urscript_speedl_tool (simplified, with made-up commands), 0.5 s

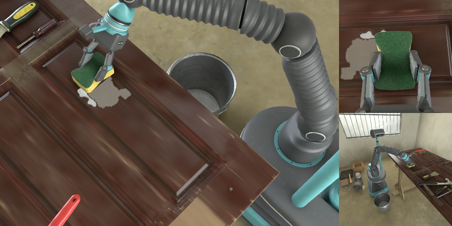R -157 1049 617, -45 76 -46, -71 1 70, 48. Camera 1892, 4 90 43, 100 -4 0

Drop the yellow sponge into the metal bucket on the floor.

speedl(in_tool([0.042, -0.051, 0.035, 0.00, 0.00, 0.00]), a=5)
rq_move(133)
